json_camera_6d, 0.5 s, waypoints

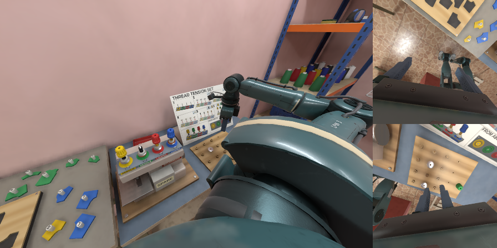R 179 13 592, 1 80 60, 39 -56 73, 25. L -436 276 11, 0 80 60, 63 -47 62, 110. Base. Head -51 37. Camera 1339, 0 -80 -60
{"right": {"position": [0.179, 0.013, 0.592], "rotation": [-0.919, -0.231, 0.318, 0.393, -0.558, 0.731], "gripper": 0.025}, "left": {"position": [-0.436, 0.276, 0.011], "rotation": [-0.777, -0.379, 0.502, 0.629, -0.468, 0.621], "gripper": 0.110}, "base": [0.000, 0.000, 0.000], "head": [-0.890, 0.647]}

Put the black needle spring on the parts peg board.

{"right": {"position": [0.016, -0.011, 0.477], "rotation": [-0.761, -0.389, 0.520, 0.649, -0.454, 0.610], "gripper": 0.025}, "left": {"position": [-0.436, 0.276, 0.011], "rotation": [-0.777, -0.380, 0.502, 0.629, -0.468, 0.620], "gripper": 0.110}, "base": [0.000, 0.000, 0.000], "head": [-0.888, 0.647]}
